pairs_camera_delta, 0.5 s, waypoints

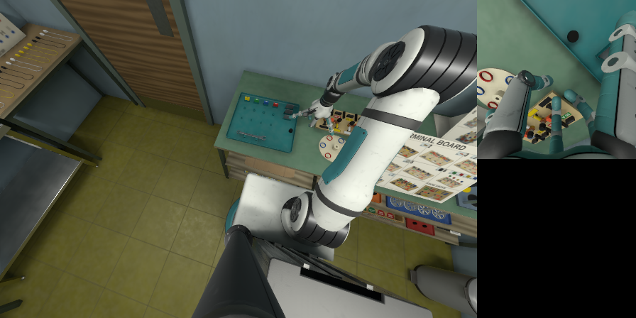R 394 -202 855, 0 36 93, 45 -83 32, 30, tips 0 -23 146, 111 -36 131, 13 18 146, -14 19 147, -113 -37 129. Base. Camera 818, 0 -36 -93

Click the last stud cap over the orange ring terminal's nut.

position x=-81 y=+13 z=+15 rotation rx=-0.1 ry=-8.8 rz=-22.3 grip=+1 thumb thumb_x=+0 thumb_y=-1 thumb_z=+0 index index_x=+2 index_y=-1 index_z=-2 middle middle_x=+0 middle_y=+0 middle_z=+0 ring ring_x=+0 ring_y=+0 ring_z=+0 little little_x=+0 little_y=+0 little_z=+0 | base forward=+0 left=+0 turn_left=+0.0
